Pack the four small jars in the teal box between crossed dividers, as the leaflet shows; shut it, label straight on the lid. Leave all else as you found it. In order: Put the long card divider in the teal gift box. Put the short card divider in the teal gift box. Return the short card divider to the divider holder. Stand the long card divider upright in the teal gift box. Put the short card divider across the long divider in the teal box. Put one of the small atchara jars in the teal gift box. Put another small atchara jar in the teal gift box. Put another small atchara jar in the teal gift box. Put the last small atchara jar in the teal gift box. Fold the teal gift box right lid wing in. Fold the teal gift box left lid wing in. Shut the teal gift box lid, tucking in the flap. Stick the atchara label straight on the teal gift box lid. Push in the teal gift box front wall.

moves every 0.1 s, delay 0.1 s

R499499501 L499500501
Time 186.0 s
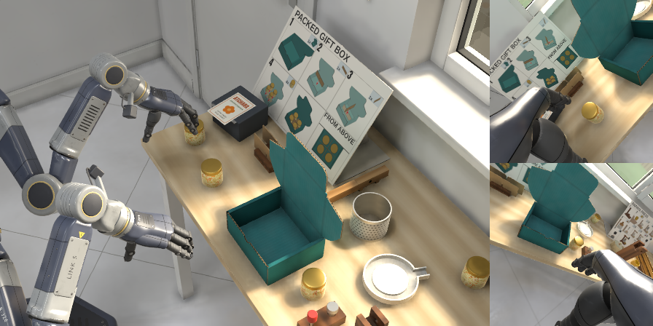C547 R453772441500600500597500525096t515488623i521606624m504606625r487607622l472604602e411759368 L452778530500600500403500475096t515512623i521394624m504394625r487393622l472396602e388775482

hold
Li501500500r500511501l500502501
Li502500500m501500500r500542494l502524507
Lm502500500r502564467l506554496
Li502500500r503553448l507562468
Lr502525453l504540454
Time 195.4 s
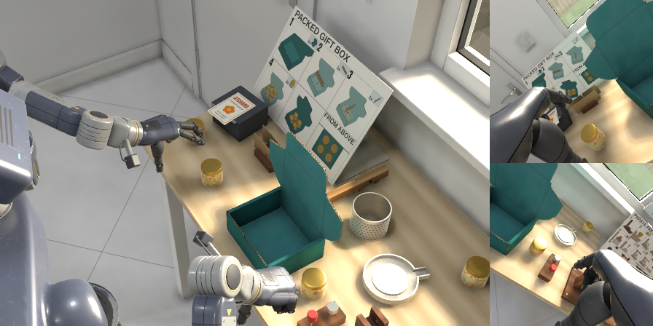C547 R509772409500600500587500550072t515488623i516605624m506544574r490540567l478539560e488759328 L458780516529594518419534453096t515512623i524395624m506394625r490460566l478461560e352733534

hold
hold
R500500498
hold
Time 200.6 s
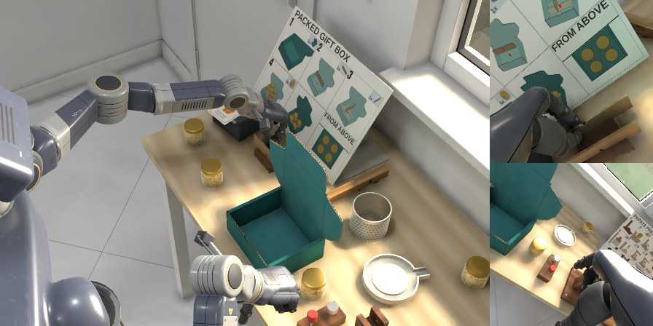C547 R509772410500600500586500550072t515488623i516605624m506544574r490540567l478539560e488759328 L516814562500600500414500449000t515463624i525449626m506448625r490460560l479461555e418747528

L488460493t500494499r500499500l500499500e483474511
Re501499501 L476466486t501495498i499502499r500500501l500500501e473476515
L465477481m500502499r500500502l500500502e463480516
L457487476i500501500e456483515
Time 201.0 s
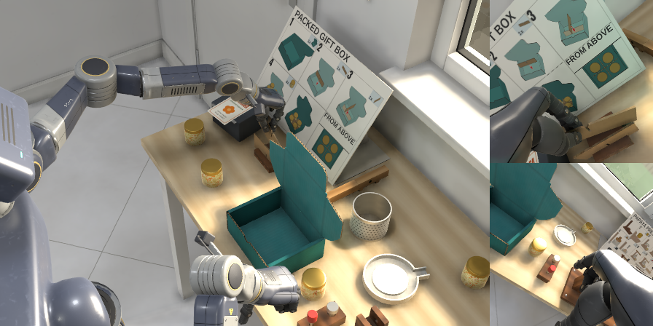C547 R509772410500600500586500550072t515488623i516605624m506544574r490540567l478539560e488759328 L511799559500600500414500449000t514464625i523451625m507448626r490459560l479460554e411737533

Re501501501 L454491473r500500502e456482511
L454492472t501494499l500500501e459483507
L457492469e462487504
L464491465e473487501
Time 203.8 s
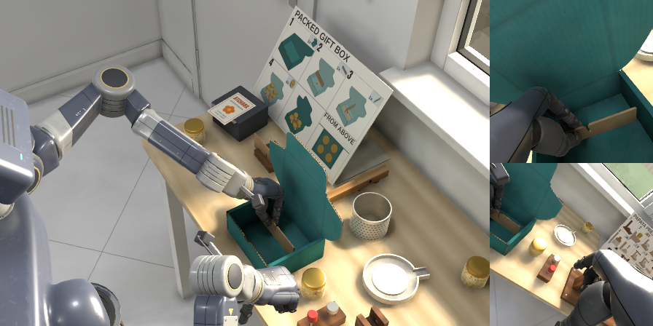C547 R509772410500600500587500550072t515488623i516605624m506544574r490540567l478539560e489759328 L512812490512598485422500438000t515464625i524451625m507448625r491459563l479460557e423742527

L498505500
Lt501496499m500501500
L498501500t500499500i500501500
Lt500501500i500499500m500499500
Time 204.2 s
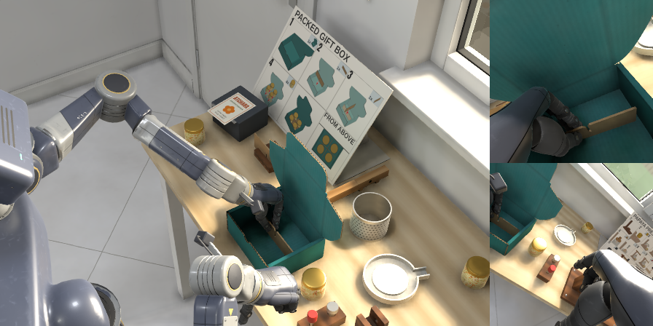C547 R509772410500600500586500550072t515488623i516605624m506544574r490540567l478539560e489759328 L512815490513598485422501438000t515464625i524451625m507448625r491459563l479460557e423744526

Lt500502500i500498501m500498500
Lt500503500i500495501m500496500
Lt500504500m500495500
Lt500506500i500488501m500491500r500500501l500500501
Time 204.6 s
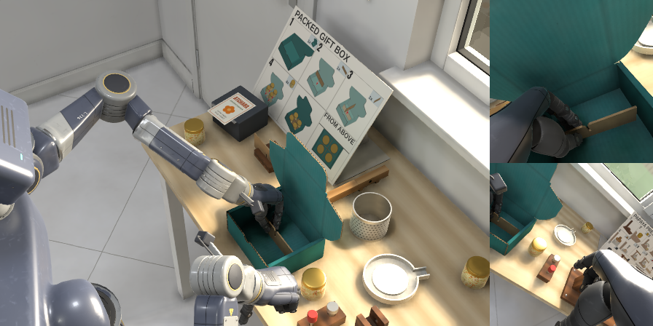C547 R509772410500600500586500550072t515488623i516605624m506544574r490540567l478539560e489759328 L512816490512598485422501438006t515467625i524447626m507445626r491459563l479460557e423744526

Lt500502499i500488500r500500502l500500502
Li500491500
Li500498499l500501501
Lt500499500m499500500r500501501l500501501
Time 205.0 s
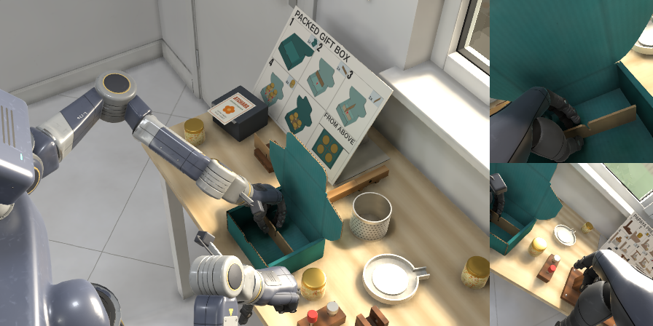C547 R509772410500600500586500550072t515488623i516605624m506544574r490540567l478539560e489759328 L512816490512598485422501438018t515470625i524436626m507437626r491459565l479460559e423744526

hold
hold
L499481500e500489501
L498464502e497477504
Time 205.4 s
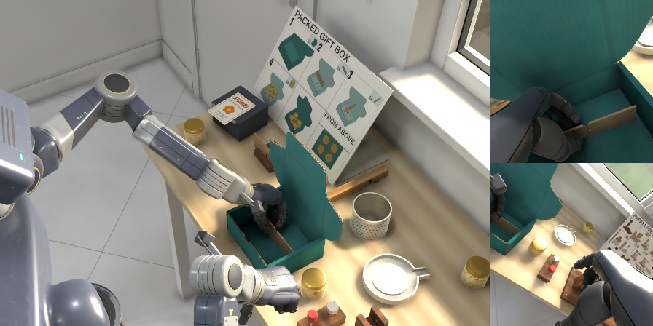C547 R509772410500600500586500550072t515488623i516605624m506544574r490540567l478539560e489759328 L512815490512598485422500438017t515469625i524437626m506437626r491460566l479461559e423742527

L492463514
L484471526
L478480537e466487518
L475487543e462488517
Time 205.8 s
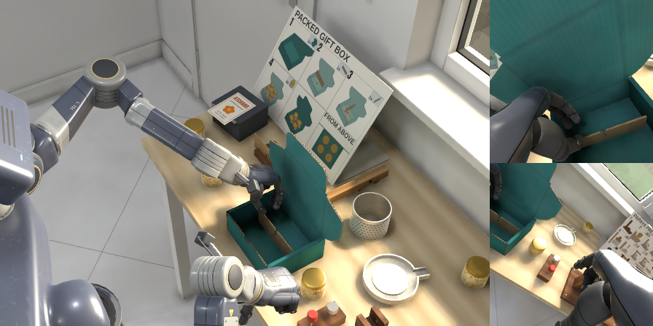C547 R509772409500600500586500550072t515488623i516605624m506544574r490540567l478539560e489759328 L509802496513598486422501438017t515469625i524437626m506437626r491460566l479461559e417735530

L474490545e460490515
L474491545e458492513
L474490545e459495510
L477491545t500501500i500499500m500499500e466495506
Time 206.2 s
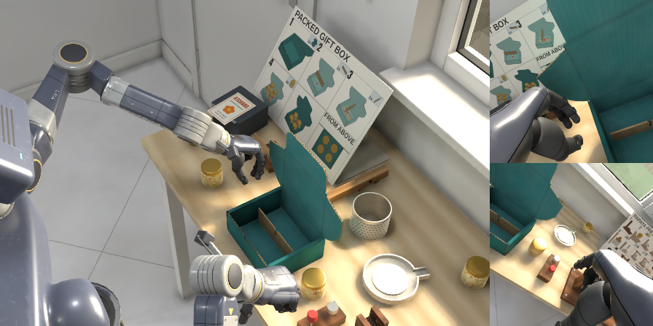C547 R509772410500600500586500550072t515488623i516605624m506544574r490540567l478539560e489759328 L497796518513598485422501438017t515469625i524437626m506437626r491460566l479461559e394730538

L492496544502501502500e485496502
L509503542505504504500e507501499
L527509534507506505500e527508496
L538513527507506505500e543510491
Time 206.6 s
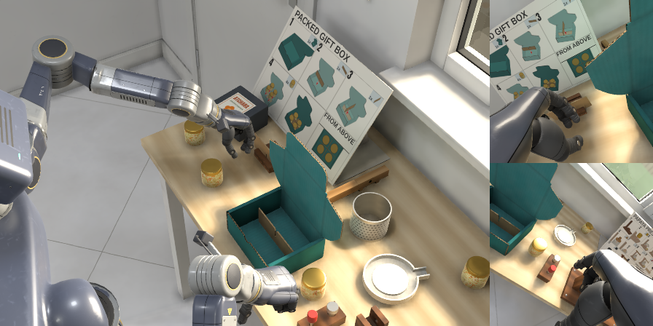C547 R509772410500600500586500550072t515488623i516605624m506544574r490540567l478539560e489759328 L494795535510599488420501440018t515470625i524437626m506437626r491460566l479461559e392729538

L543515523508506505500e548514487
L541513521508506505500e547515484
L524509512505504503500e530509488
L507504503
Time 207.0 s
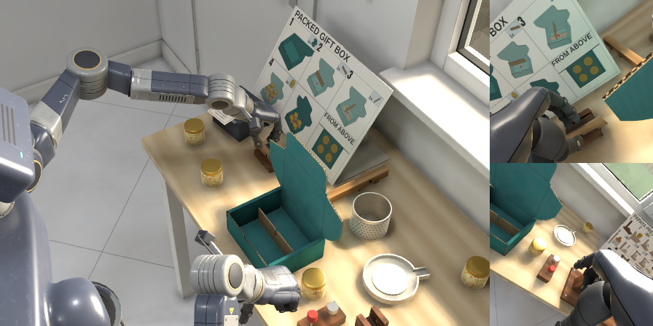C547 R509772410500600500586500550072t515488623i516605624m506544574r490540567l478539560e489759328 L513802547500600498414499449019t515470625i524436626m506436626r491460566l479461559e413736532

hold
hold
L496499492501504499500
L494499485501508499500
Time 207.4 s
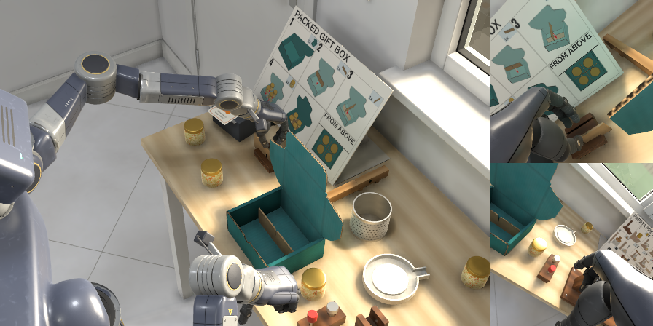C547 R509772410500600500586500550072t515488623i516605624m506544574r490540567l478539560e489759328 L513802547500600500414500450019t515470625i524436626m506436626r491460566l479461559e412735533

L495499488
L497499495500502500500
L499499499
hold
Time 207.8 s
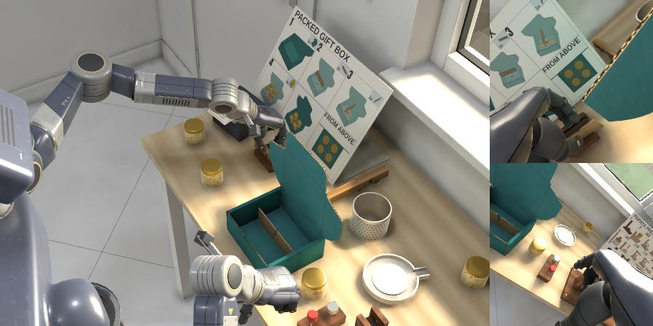C547 R509772410500600500586500550072t515488623i516605624m506544574r490540567l478539560e489759328 L512802543501600501410501456019t515470625i524436626m506436626r491460566l479461559e410735534

L500502500500499500500
L504513503500496500500
L508524505500493500500
L506527504
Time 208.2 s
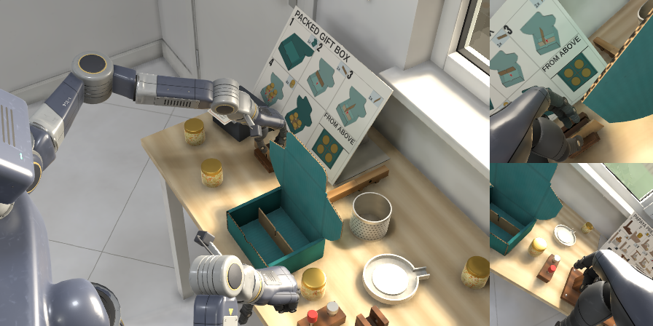C547 R509772410500600500586500550072t515488623i516605624m506544574r490540567l478539560e489759328 L513805544500600500412501453019t515470625i524436626m506436626r491460566l479461559e412737533

L502523501500498500500e507512495
L499513500e505504497
Le503500498
hold
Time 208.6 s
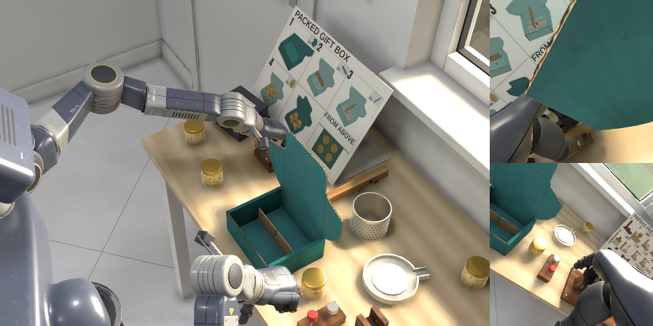C547 R509772410500600500586500550072t515488623i516605624m506544574r490540567l478539560e489759328 L515814545500600500414500449019t515470625i524436626m506436626r491460566l479461559e416742531

Lt500495500i500505500m500505500
Lt500494500i500506500m500506500
Li500506500
Lt500495500i500507500m500506500
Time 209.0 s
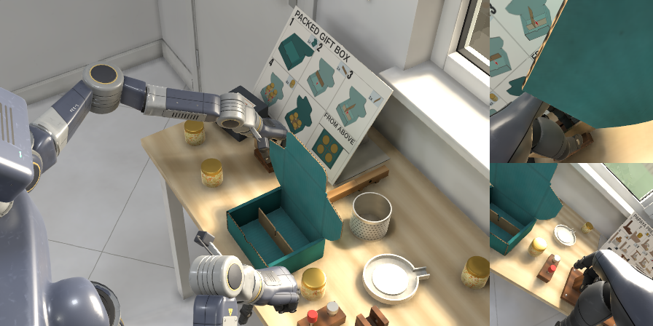C547 R509772410500600500586500550072t515488623i516605624m506544574r490540567l478539560e488759328 L515814545500600500414500449012t515467625i524440626m506440626r491460566l479461559e416741531

Lt500495500i500506500m500506500
Lt500495500i500507500m500506500
Lt500495499m500505499
Lt501495498i499504498m500502498
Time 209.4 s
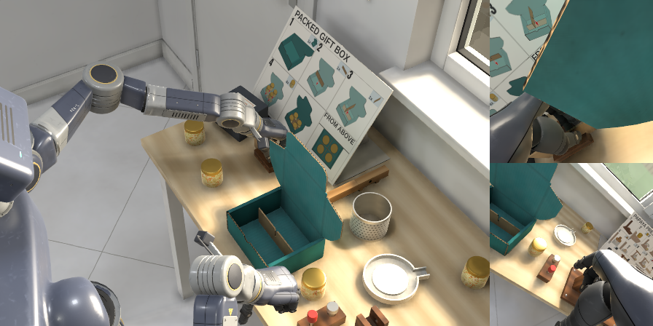C547 R509772410500600500586500550072t515488623i516605624m506544574r490540567l478539560e488759328 L515814545500600500414500449000t515462625i525447626m506446626r491460566l479461559e416741531

Lt501491497i498504498m500503498r499500497l500500498
Ll501500497
Lt501492497m500503498r500500497
L499496500r500500497l501499497
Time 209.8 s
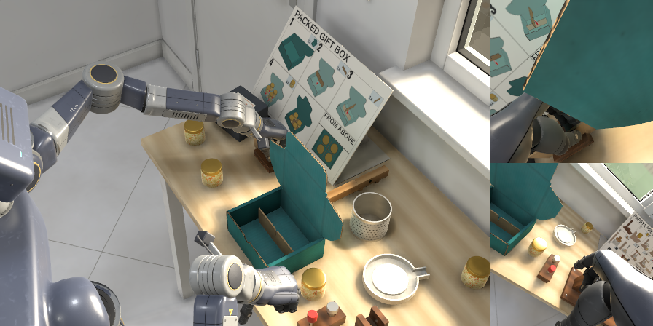C547 R509772410500600500586500550072t515488623i516605624m506544574r490540567l478539560e488759328 L515814545500600500414500449000t515461625i524447626m506447626r490460564l479461558e416741531

L499481500
L497465499500501500500
L490461494500505500500t501493498r500499497l500500498
Re502500501 L483467489500509500500e480483509
